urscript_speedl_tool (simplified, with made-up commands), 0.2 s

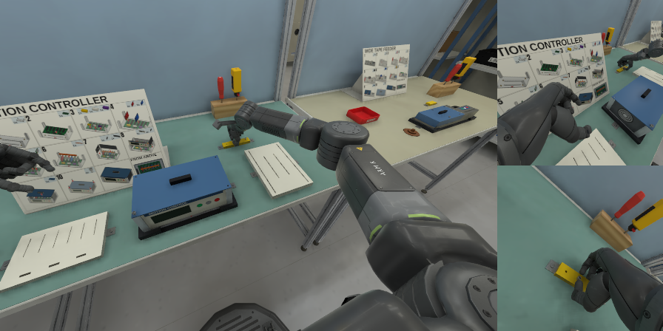R -54 489 638, -2 100 5, -39 -5 92, 5, tips 18 33 106, 18 62 108, 6 44 74, -10 40 66, -21 39 59. L -489 328 280, 64 77 3, 5 0 -100, 30, tips 15 -15 124, 15 -78 126, 6 -44 74, -10 -40 66, -22 -38 59. Base. Camera 502, 2 70 71, 100 -2 0

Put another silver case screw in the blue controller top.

right: speedl(in_tool([0.000, -0.002, 0.004, 0.00, 0.00, 0.00]), a=5)
right: rq_move(253)
right: set_thumb([0.001, 0.023, 0.000])
right: set_index([0.005, -0.023, 0.001])
right: set_middle([0.000, 0.000, 0.000])
right: set_ring([0.000, 0.000, 0.000])
right: set_little([0.000, 0.000, 0.000])
left: speedl(in_tool([0.000, 0.000, 0.000, 0.00, 0.00, 0.00]), a=5)
left: rq_move(174)
left: set_thumb([0.000, 0.000, 0.000])
left: set_index([0.000, 0.000, 0.000])
left: set_middle([0.000, 0.000, 0.000])
left: set_ring([0.000, 0.000, 0.000])
left: set_little([0.000, 0.000, 0.000])
set_base([0.000, 0.000, 0.00])
